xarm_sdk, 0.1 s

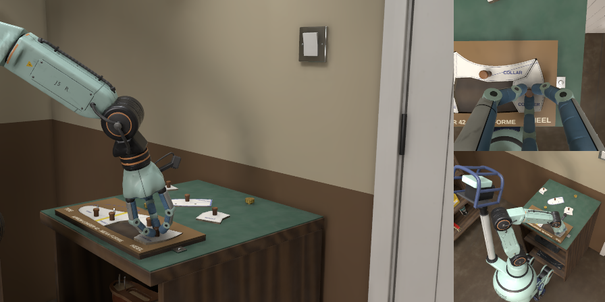R 319 -133 37, 29 0 -96, -51 -85 -15, 10, tips 0 -13 146, 11 7 146, -12 7 147. Base. Camera -320 -1043 414, 67 72 -19, 73 -68 0
arm.set_servo_cartesian([319.3, -133.3, 37.5, -171.2, -14.4, -32.9])
arm.set_gripper_position(60)
arm.move_thumb(0.0, -13.0, 146.1)
arm.move_index(11.0, 6.6, 146.3)
arm.move_middle(-11.6, 6.6, 146.9)
base.move(0.0, 0.0, 0.0)

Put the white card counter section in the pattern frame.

arm.set_servo_cartesian([319.6, -133.2, 34.7, -169.9, -16.3, -33.3])
arm.set_gripper_position(0)
arm.move_thumb(0.0, -7.3, 143.4)
arm.move_index(5.1, 2.8, 143.2)
arm.move_middle(-4.9, 1.8, 143.5)
